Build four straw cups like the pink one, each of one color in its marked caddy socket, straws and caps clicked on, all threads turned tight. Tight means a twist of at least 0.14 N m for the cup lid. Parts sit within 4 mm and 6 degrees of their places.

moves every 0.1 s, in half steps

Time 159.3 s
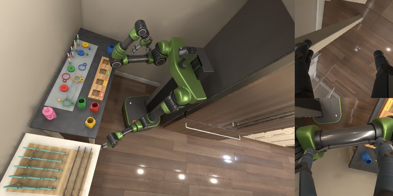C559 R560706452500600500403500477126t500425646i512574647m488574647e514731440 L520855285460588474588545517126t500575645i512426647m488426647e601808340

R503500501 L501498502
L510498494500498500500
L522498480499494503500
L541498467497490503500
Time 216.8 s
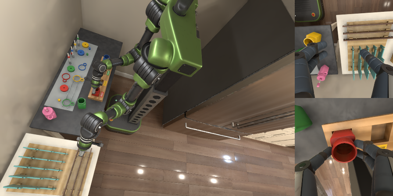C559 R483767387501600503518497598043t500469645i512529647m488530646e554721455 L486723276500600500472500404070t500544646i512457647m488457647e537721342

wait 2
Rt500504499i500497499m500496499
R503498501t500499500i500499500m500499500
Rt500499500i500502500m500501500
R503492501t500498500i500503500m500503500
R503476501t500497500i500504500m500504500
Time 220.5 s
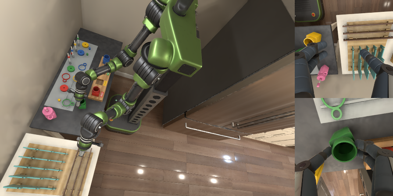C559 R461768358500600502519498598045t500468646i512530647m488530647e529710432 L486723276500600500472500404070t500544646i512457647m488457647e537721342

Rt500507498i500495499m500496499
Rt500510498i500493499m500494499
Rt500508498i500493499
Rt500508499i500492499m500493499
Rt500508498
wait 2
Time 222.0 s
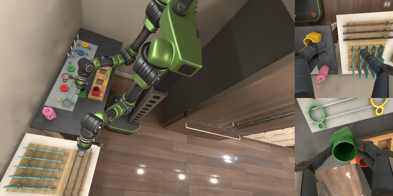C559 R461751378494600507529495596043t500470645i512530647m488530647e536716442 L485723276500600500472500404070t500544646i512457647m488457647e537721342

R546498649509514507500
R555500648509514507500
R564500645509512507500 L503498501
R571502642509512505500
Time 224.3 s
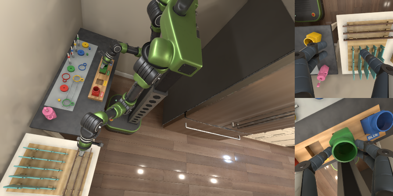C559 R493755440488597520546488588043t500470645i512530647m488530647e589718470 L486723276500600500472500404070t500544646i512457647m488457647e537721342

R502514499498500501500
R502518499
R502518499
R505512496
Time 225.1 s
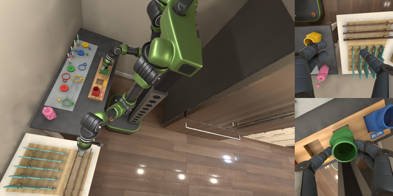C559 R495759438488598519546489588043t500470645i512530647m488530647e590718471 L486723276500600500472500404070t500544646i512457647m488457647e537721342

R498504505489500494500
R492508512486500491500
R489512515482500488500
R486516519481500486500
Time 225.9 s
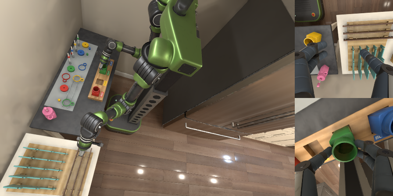C559 R492763442499600504545497589043t500470645i512530647m488530647e585720464 L485723276500600500472500404070t500544646i512457647m488457647e537721342

hold
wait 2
R502498499
hold
hold
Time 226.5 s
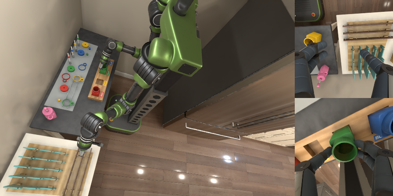C559 R492763442499600504545497589043t500470645i512530647m488530647e585720464 L486723276500600500472500404070t500544646i512457647m488457647e537721342

R499508503497500497500
R497516508494500496500
R497520508
R498516505
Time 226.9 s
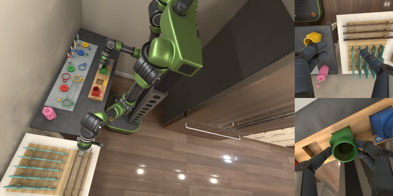C559 R491766443501600502545498589043t500470645i512530647m488530647e584720464 L486723276500600500472500404070t500544646i512457647m488457647e537721342

hold
hold
hold
Rt500506499i500494498m500494499 L520498490500496500500
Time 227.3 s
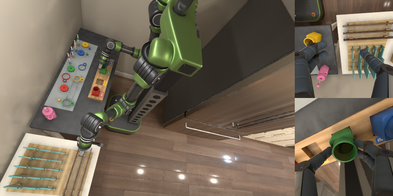C559 R491767443501600502545498589043t500470645i512530647m488530647e584720464 L486723276500600500472500404070t500544646i512457647m488457647e537721342

Rt500502500i500498500m500498500 L541498477500490500500
R502496499t500499500i500501500m500501500 L568498460500482500500
R502492499t500498500i500502500m500502500 L589498447500476500500
R503474501t500497500i500503500m500503500 L606498436500470500500
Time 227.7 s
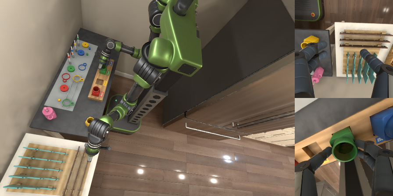C559 R491766443501600501545498589046t500468645i512531647m488531647e584720464 L495723270500600500481500402070t500544646i512457647m488457647e538721341

R503454497t500496500i500504500m500504500 L613498432500468500500
R500436468t500496500i500504500m500504500 L611498432500468500500
R498432434500498500500 L602500438499472498500
R495448395500496500500 L583500450499476498500
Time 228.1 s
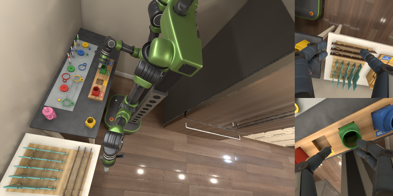C559 R491755436501600502545498589054t500464645i512535647m488535647e581720465 L516723257500600501501501400070t500544646i512457647m488457647e540721337

R491472368500494500500 L562500462497482499500
R490492351500492500500 L537498479
R490498345
R492498344497494499500
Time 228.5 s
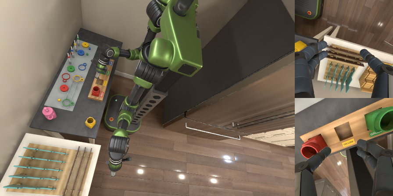C559 R489753413501600503541497591055t500464645i512536647m488536647e569722465 L522723253500600500508500400070t500544646i512457647m488457647e541720335

R492498344497494499500
R491498347498492501500
R491500347498492501500
R491498347496494501500
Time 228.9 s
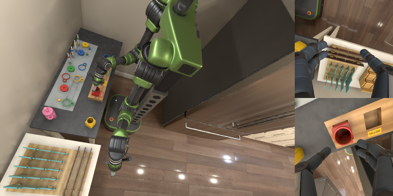C559 R487753382501600503537497593055t500464645i512536647m488536647e555721455 L522723253500600500507500400070t500544646i512457647m488457647e541720335

R491498347498494501500
R491498347498494501500
R491498347498492501500
R491498347
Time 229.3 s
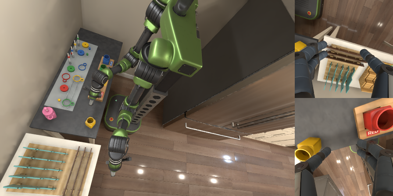C559 R485753354501600503533497594055t500464645i512536647m488536647e544717438 L522723253500600500507500400070t500544646i512457647m488457647e541720335

R489498347498494501500
R490498356498494501500
R491502368498494501500
R494514399496494501500
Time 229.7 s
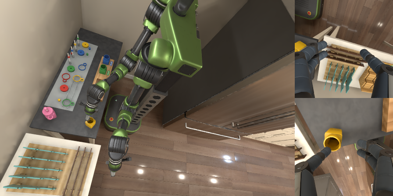C559 R483753328501600503530497595055t500464645i512536647m488536647e535706418 L522723252500600500507500400070t500544646i512457647m488457647e541720335

R495524433
R498522468
hold
hold
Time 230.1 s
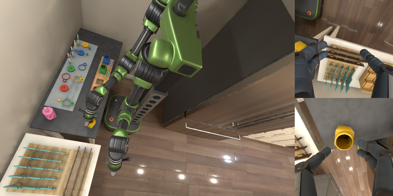C559 R482757322500600502528498596055t500464645i512536647m488536647e533701412 L522723253500600500507500400070t500544646i512457647m488457647e541720335

hold
R501498502500500500500
hold
hold
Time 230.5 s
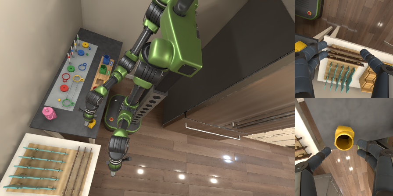C559 R482757322501600502528498596055t500464645i512536647m488536647e532701412 L522723253500600500507500400070t500544646i512457647m488457647e541720335

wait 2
R501498504
L504498505
hold
L503498503
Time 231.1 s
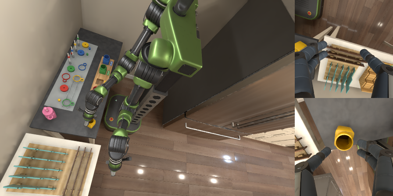C559 R482757322501600502528498596055t500464645i512536647m488536647e532701412 L523723253500600500507500400070t500544646i512457647m488457647e542720335

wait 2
R503516503
R505536502
R505550502
R503552501500500500500
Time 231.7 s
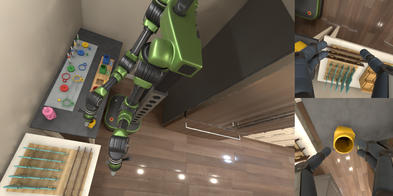C559 R482762322501600502528498596055t500464645i512536647m488536647e532701412 L523723253500600500507500400070t500544646i512457647m488457647e542720335

R503542501
R501530504
R503516503
hold
